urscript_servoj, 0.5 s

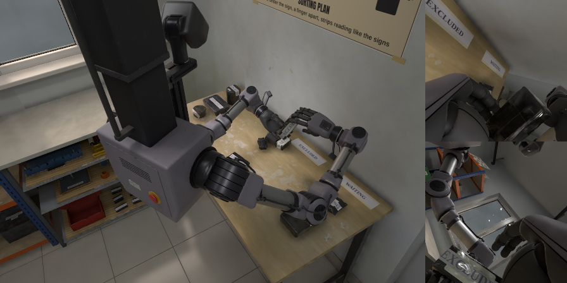R joints 35 30 81 125 -91 -92, 558 -209 288, 31 85 -43, -38 53 76, 68, tips 15 5 124, 24 89 125, 5 89 125, -15 89 122, -37 89 109. L joints 49 -19 57 63 -100 70, 552 -154 249, -59 -77 25, -33 51 79, 40, tips 15 -19 124, 23 -74 126, 5 -74 125, -13 -73 122, -33 -68 109. Torso joints 390. Base. Camera -383 -558 1075, 56 50 -66, 60 -80 -9
servoj([0.6173, 0.5247, 1.4129, 2.1801, -1.5806, -1.6012]) # right
rq_move(73) # right
set_thumb([0.015, 0.005, 0.124]) # right
set_index([0.024, 0.089, 0.125]) # right
set_middle([0.005, 0.089, 0.125]) # right
set_ring([-0.015, 0.089, 0.122]) # right
set_little([-0.037, 0.089, 0.109]) # right
servoj([0.8486, -0.3399, 0.9996, 1.0926, -1.7406, 1.2178]) # left
rq_move(149) # left
set_thumb([0.015, -0.019, 0.124]) # left
set_index([0.023, -0.074, 0.126]) # left
set_middle([0.005, -0.074, 0.125]) # left
set_ring([-0.013, -0.073, 0.122]) # left
set_little([-0.033, -0.068, 0.109]) # left
set_torso([0.390])
set_base([0.000, 0.000, 0.0000])

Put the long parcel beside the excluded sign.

servoj([0.6196, 0.4187, 1.3897, 2.0852, -1.5485, -1.5709]) # right
rq_move(80) # right
set_thumb([0.015, 0.007, 0.124]) # right
set_index([0.024, 0.087, 0.125]) # right
set_middle([0.005, 0.087, 0.125]) # right
set_ring([-0.015, 0.087, 0.122]) # right
set_little([-0.036, 0.086, 0.109]) # right
rq_move(187) # left
set_thumb([0.016, -0.034, 0.121]) # left
set_index([0.022, -0.065, 0.123]) # left
set_middle([0.005, -0.069, 0.124]) # left
set_ring([-0.013, -0.071, 0.121]) # left
set_base([0.000, 0.000, 0.0001])
